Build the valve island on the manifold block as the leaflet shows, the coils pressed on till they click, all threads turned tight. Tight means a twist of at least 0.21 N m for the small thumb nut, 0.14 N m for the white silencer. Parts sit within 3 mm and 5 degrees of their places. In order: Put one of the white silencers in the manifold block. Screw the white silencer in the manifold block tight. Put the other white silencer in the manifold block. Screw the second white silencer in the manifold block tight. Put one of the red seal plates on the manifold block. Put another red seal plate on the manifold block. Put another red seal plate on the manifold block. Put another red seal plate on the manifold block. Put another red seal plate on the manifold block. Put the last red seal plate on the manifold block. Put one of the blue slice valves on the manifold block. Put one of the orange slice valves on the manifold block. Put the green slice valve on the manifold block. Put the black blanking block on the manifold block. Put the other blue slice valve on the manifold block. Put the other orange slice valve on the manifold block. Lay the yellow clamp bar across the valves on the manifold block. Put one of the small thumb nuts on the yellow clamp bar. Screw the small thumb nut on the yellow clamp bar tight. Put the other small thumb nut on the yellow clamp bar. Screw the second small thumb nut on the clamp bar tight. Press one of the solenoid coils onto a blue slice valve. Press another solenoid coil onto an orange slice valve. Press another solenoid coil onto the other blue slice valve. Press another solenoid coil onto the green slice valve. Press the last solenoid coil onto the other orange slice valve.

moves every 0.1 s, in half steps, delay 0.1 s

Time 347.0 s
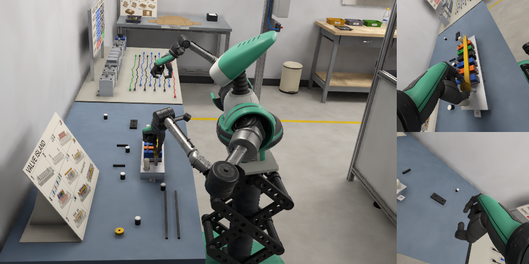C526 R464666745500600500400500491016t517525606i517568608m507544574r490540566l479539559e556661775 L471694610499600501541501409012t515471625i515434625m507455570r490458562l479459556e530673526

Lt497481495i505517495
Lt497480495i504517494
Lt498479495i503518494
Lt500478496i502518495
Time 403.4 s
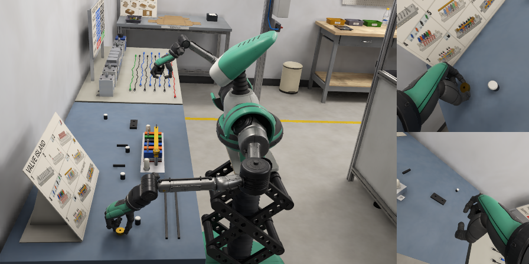C526 R464666745500600500400500491016t517525606i517568608m507544574r490540566l479539559e556661775 L449716513500600500597499474013t515474624i516436626m506456571r490460563l479460556e554664519

L501462501t500493498i500506498m500500497r500500497l500500498
L501472501i501507498m500500497r500500497l500500498
Lm500500497r500499498l500499498
hold
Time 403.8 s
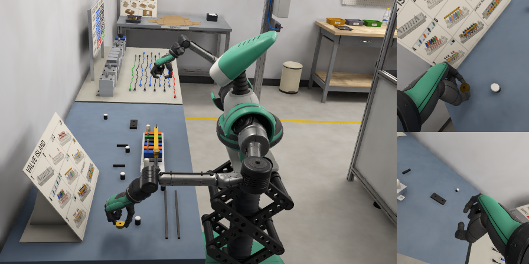C526 R464666745500600500400500491016t517525606i517568608m507544574r490540566l479539559e556661775 L450710513500600500597500474014t515475624i515436626m506456567r491460559l479460554e555663519

hold
Lm500499499r499499499
L500498503
L502494521
L505488545500502500500
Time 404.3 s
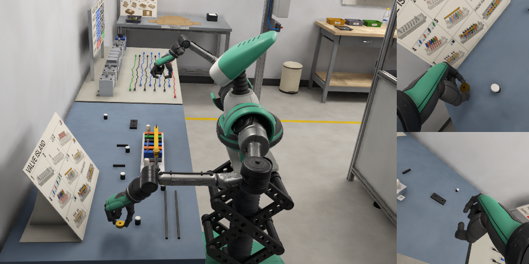C526 R464666745500600500400500491016t517525606i517568608m507544574r490540566l479539559e556661775 L450710513500600500597500474014t515475624i515436626m506455565r490459558l479459553e554663519

L506482576500506500500
L509478600500508500500
L510474614500508500500t501492499r500499500
L511474618501508501500t501490498i501509498r500499499l500499499
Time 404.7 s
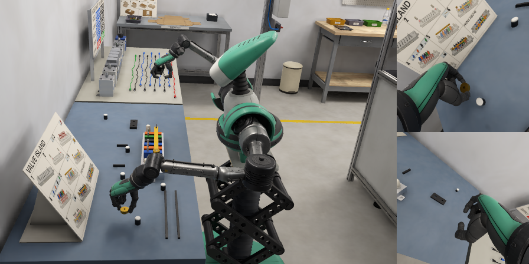C526 R464666745500600500400500491016t517525606i517568608m507544574r490540566l479539559e556661775 L451706530500600499595500470014t515475624i515436626m506455565r490459558l479459553e557660519

L511474621501508501500t501489498i501511497m500500499
L510474623501508499500t501488497i502512496m500500498r500499498l500499499
L510472623501508499500t501486497i502514496l500500499
L511474621501508499500t501485496i502514496e459524503
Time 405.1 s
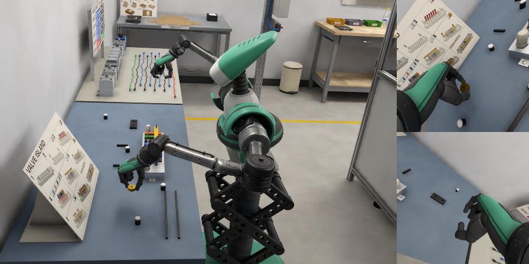C526 R464666745500600500400500491016t517525606i517568608m507544574r490540566l479539559e556661776 L454701556500600499594500465014t515474624i515436625m506455563r490457557l478458552e556661519

L511474621500508500500e448526507
L510472623500508500500e437532510
L510474623501508499500
L509474621503508500500
